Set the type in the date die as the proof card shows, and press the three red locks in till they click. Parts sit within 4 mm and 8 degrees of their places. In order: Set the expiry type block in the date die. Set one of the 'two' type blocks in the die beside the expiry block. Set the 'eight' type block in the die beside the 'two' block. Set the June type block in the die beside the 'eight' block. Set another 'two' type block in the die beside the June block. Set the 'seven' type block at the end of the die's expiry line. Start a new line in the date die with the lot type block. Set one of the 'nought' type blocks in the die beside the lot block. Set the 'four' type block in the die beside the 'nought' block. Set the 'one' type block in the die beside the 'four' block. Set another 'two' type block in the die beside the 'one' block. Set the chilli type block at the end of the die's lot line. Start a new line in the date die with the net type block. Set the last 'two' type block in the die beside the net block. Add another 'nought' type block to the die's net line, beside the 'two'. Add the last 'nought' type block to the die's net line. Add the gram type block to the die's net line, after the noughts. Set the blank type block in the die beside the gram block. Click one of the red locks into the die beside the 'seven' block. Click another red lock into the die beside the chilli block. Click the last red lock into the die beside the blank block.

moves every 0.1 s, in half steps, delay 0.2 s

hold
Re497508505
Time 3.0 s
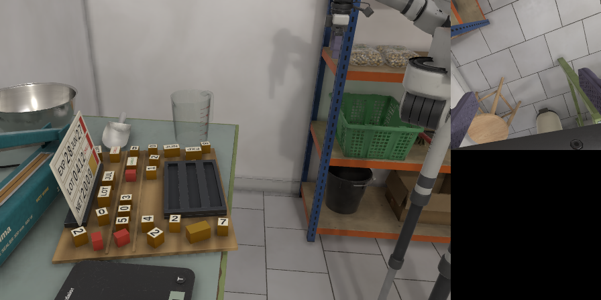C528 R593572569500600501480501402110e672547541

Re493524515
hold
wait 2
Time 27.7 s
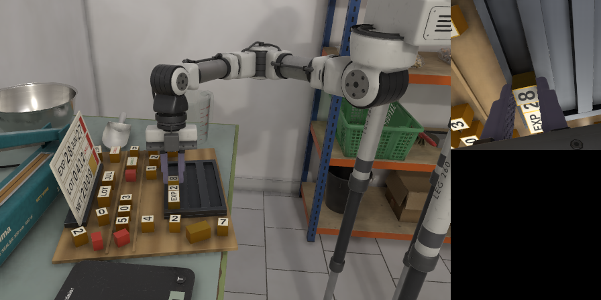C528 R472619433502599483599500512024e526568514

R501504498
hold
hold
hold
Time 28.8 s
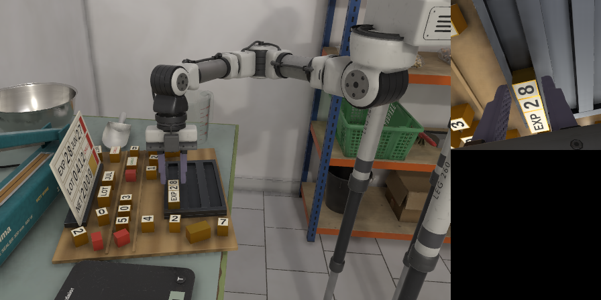C528 R472616434502599483600499509035e526565515

R482498609514590490500e545476530
R481500622514594490500e550476533
R481502622512596491500e547480527
R479504621513596494500e545482526
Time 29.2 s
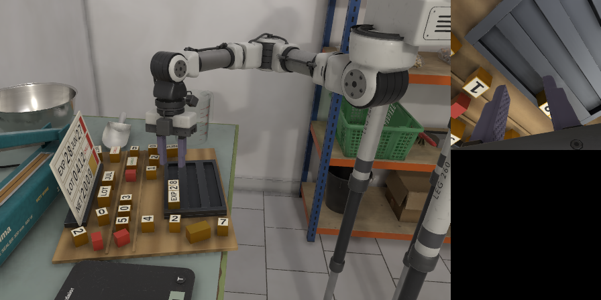C528 R469614452501599490589494455038e535561521

R482502613514592497500
R488508589511576497500
R489502559507556500500
R495504527504532500500
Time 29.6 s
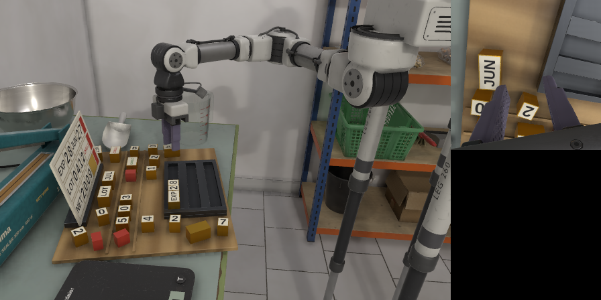C528 R465615476501600498544498410038e542558525

hold
hold
R500500500
hold
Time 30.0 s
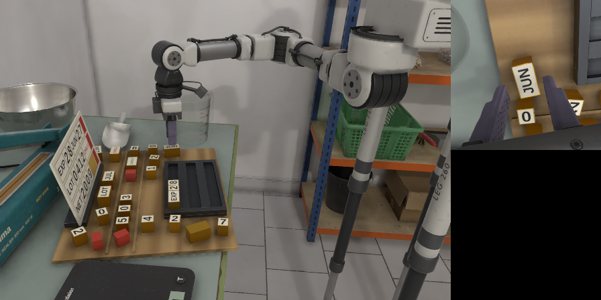C528 R464615481500600500525500403038e543558525

R500508500
R499524497500498500500
R499536497e498512499
R501534498
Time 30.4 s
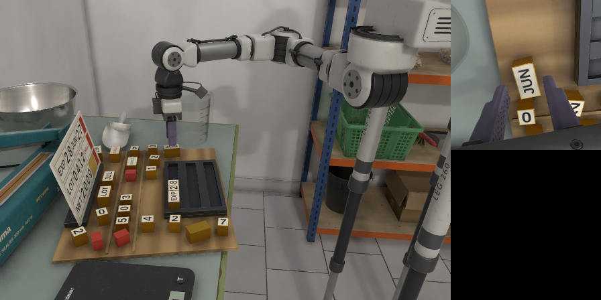C528 R464617481500600500525500403038e543559525

R500526500499500502476
R500516500
hold
hold
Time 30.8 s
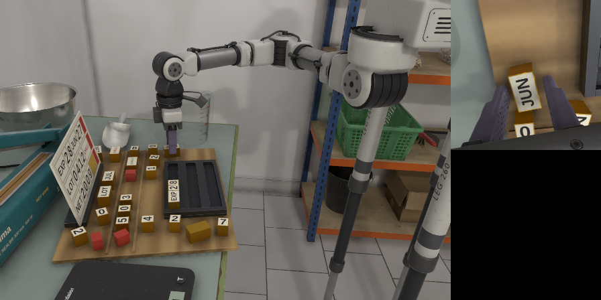C528 R464623481500600500526500403038e544562525

hold
hold
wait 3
R501480498500498500500
R501460494500492500500
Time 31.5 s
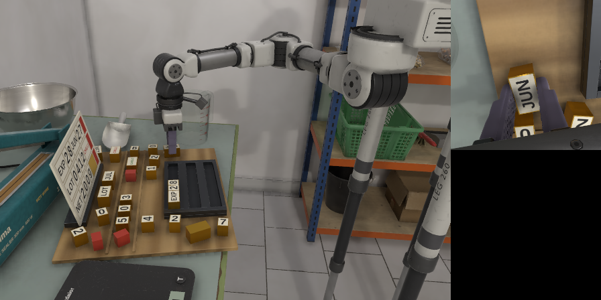C528 R464623481500600500526500403024e544562526

R503444476500468500500
R508446453500442500500e479470492
R512462427500420500500e470478488
R515484411500410500500e460490480
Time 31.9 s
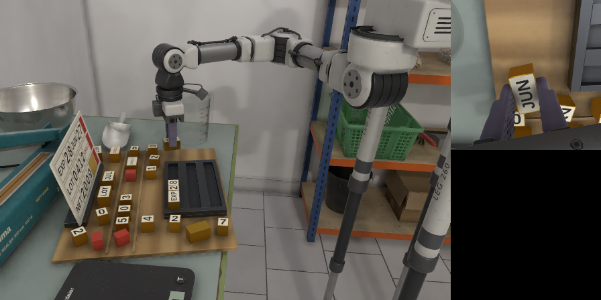C528 R465614476500600500545500411024e542557525

R516500402500404500500e454502476
R516502402500404500500e453498473
R516502402500404500500
R517504407499408502500
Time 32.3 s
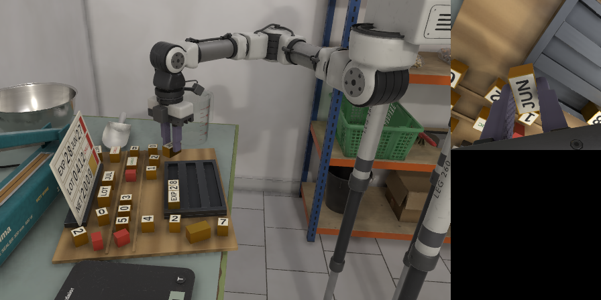C528 R468612458500600500590500456024e533556520

R512504427499422502500
R508506453500442500500e471502482
R503502476500468500500e484496488
hold
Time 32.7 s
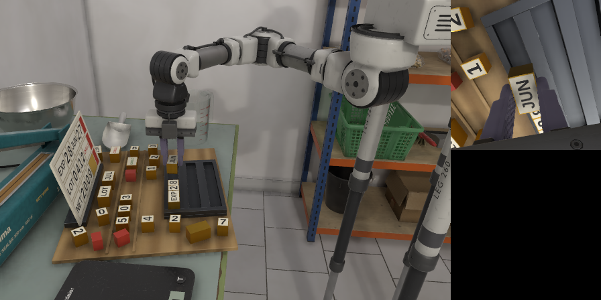C528 R470613443500600500600500509024e525557515

R500500500
hold
hold
hold
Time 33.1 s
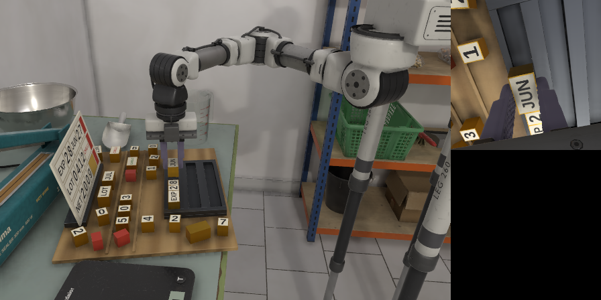C528 R470613442500600500599500514024e525557514

R499514497498500499500
R500528493
R500536493
R500530496
R501522498
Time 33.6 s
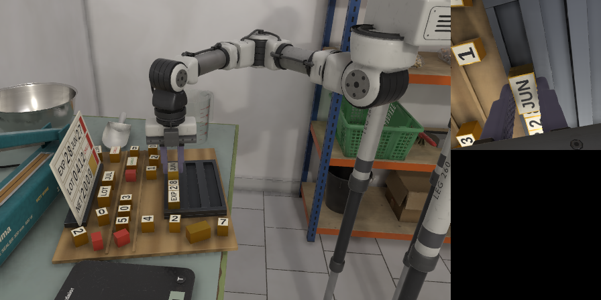C528 R470617441501600500599500514024e524560514

R502516497498500499511
R500510496
hold
R499502497500500500500
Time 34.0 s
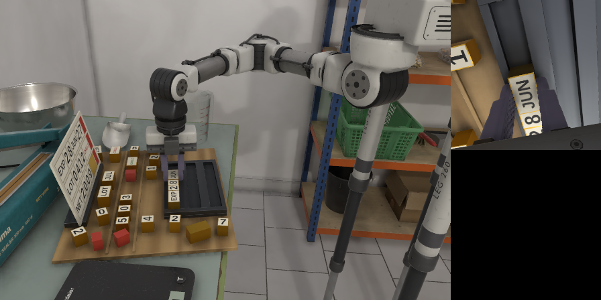C528 R471621440501600499599499514025e524562514

hold
hold
hold
R501480503
R499462506500502500500
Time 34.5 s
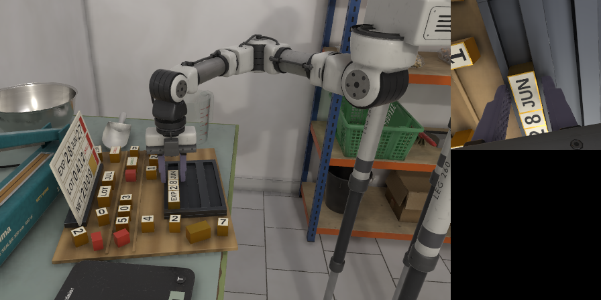C528 R470621440501600499599499514035e524562514

R488460523500506500500e507472507
R474474543500510500500
R459488566500514500500
R451496583500516500500
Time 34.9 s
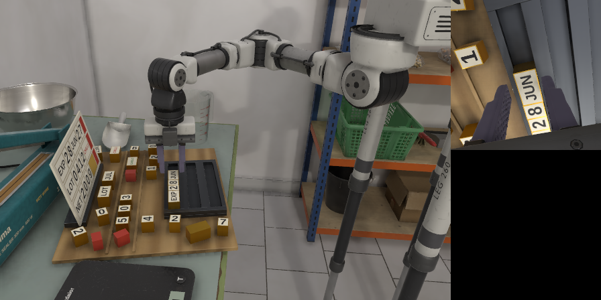C528 R468615444501600499599499510035e525558515

R449504591502516501500e523496516
R451506587502516501500
R461506567502514501500
R473506544500510500500
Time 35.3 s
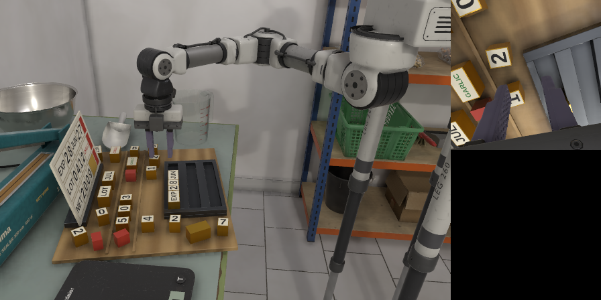C528 R458614461500600500600500499035e529558518

R487502520
R496500507502502501500
hold
hold
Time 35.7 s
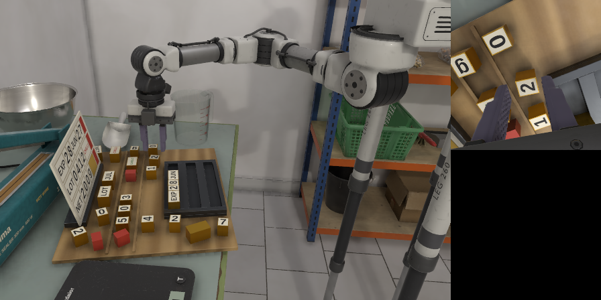C528 R455615467500600500600500495035e530558518

hold
R500518500
R502534501500498500500
R502540501
R500530500500500500479
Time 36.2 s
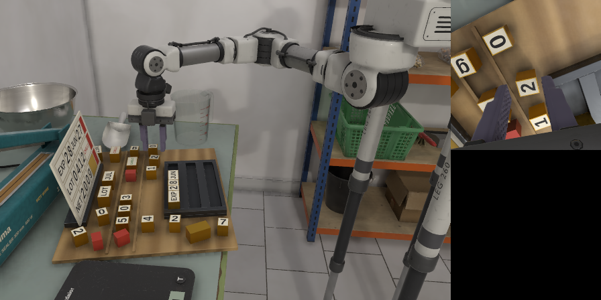C528 R455617467500600500600500495035e530560518

R501520498
R500510500
R500504500
hold
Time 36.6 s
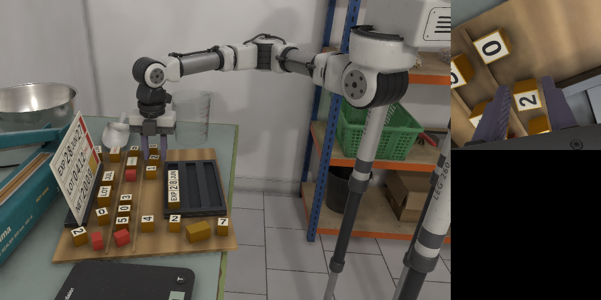C528 R455623467500600500600500495035e530563518

hold
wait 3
R501480498e500486500
R505460496500498500500e501474503
R519444481500492500500e504464505
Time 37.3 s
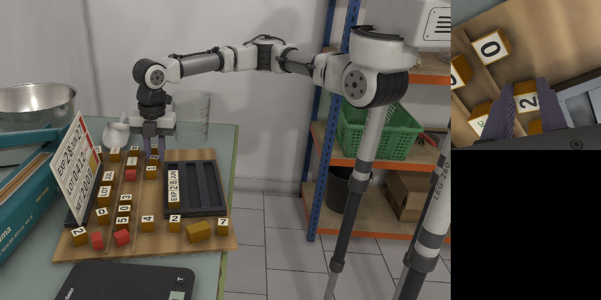C528 R455623467500600500600500495024e530562518

R535448463500486500500
R549460443500480500500
R560488434498478499500
R552504443498480499500
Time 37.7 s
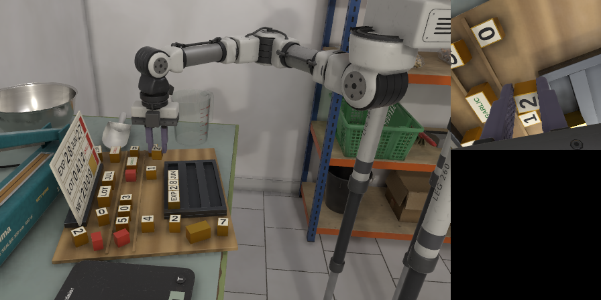C528 R460613462500600500600500501024e531556519

R534506460498486499500
R517504480
hold
hold
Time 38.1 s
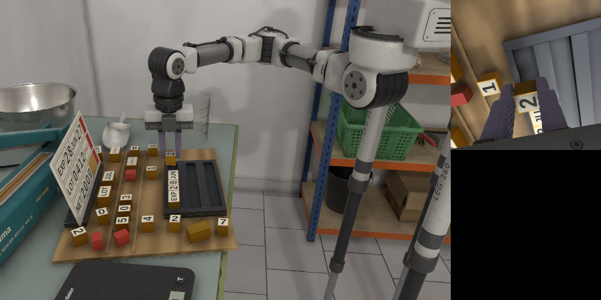C528 R469613452500600500599500514024e530558519

hold
R500516500
R501530498e502510501
R499536497500502500500e500512500
R499530497e500510500
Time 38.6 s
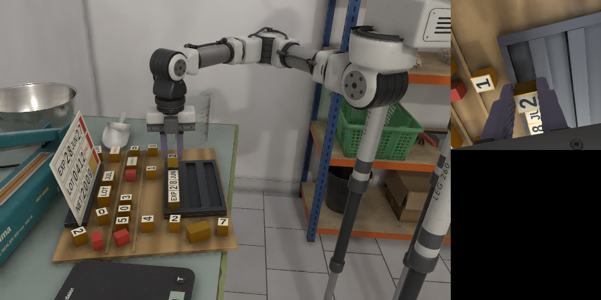C528 R469615452500600499599500514024e531559519

R500524496e498510499
R500516496500500500511
hold
hold
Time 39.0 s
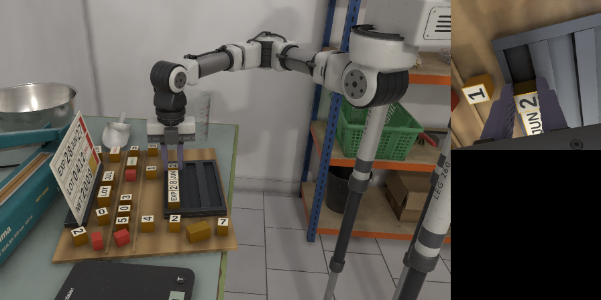C528 R469621451500600500599500513024e530561518

hold
hold
hold
R501482498
R504464493500508500503
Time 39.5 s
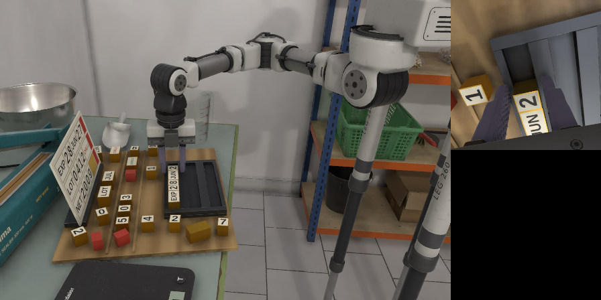C528 R469621451500600500599500513035e530561518

R516460477500530500500
R531474453501556498500
R548488426501578498500e472492480
R558496409501590498500e461490471
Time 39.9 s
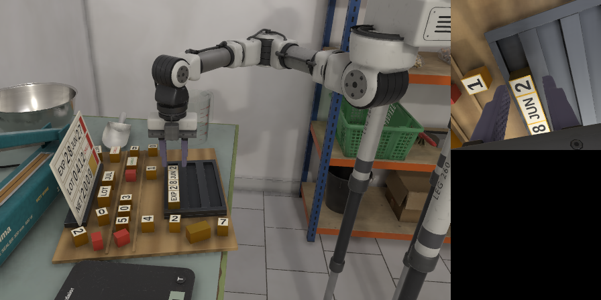C528 R472615446500600500600500494038e529559517

R565498402501594498500e454492464
R566500400499596497500e449498457
R566500397499596497500
R566500397501596498500
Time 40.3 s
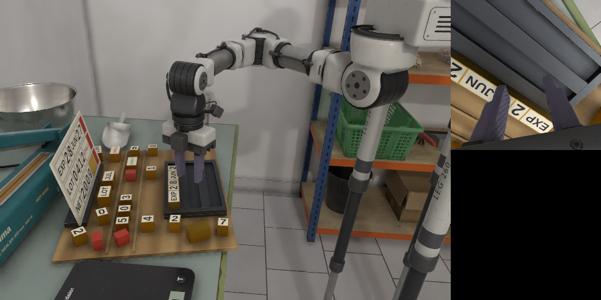C528 R484614427500600500577500436038e520557511

R565502402501596498500
R561504408500594500500
R547506428498578499500e452500440
R530504451498558499500
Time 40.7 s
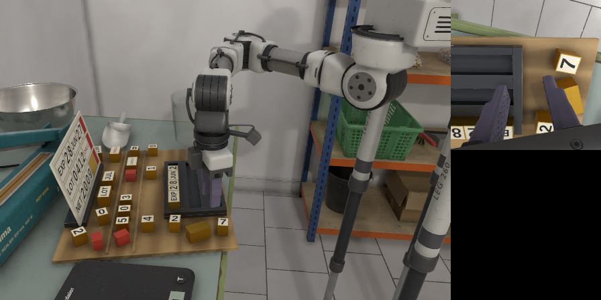C528 R497615407500600500522500402038e508558497

R515502476498532499500
R505502491500514500500
R500500500
hold
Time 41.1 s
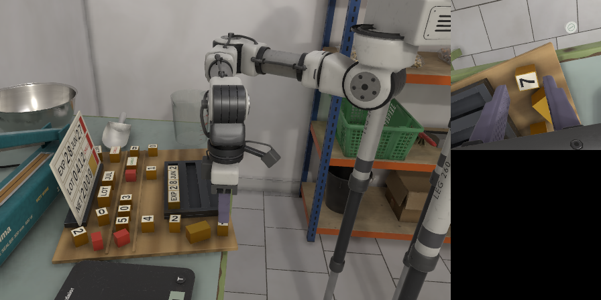C528 R501615400500600500495500400038e503557491

hold
R500516500498498499500
R499534497
R499540497
R499530497500498500476
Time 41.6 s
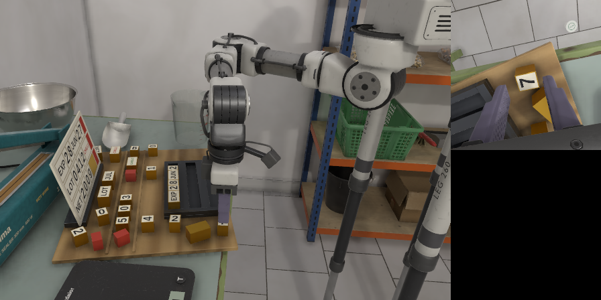C528 R501617400500600499495499400038e504559491

R500520500
R500510500500500500500
hold
hold
